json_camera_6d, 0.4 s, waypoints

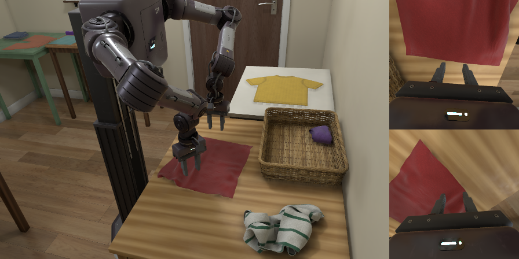R -11 144 1136, 7 84 54, -84 34 -41, 42. L 93 -13 1363, 7 84 55, -94 -14 33, 42. Base. Camera 820, -8 -84 -54
{"right": {"position": [-0.011, 0.144, 1.136], "rotation": [0.532, 0.425, -0.732, -0.843, 0.342, -0.414], "gripper": 0.042}, "left": {"position": [0.093, -0.013, 1.363], "rotation": [-0.346, 0.533, -0.772, -0.935, -0.135, 0.327], "gripper": 0.042}, "base": [0.000, 0.000, 0.000]}

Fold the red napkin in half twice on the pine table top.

{"right": {"position": [-0.011, 0.143, 1.137], "rotation": [-0.045, 0.548, -0.836, -0.996, 0.034, 0.077], "gripper": 0.042}, "left": {"position": [0.093, -0.013, 1.362], "rotation": [-0.346, 0.533, -0.772, -0.935, -0.133, 0.328], "gripper": 0.042}, "base": [0.000, 0.000, 0.000]}
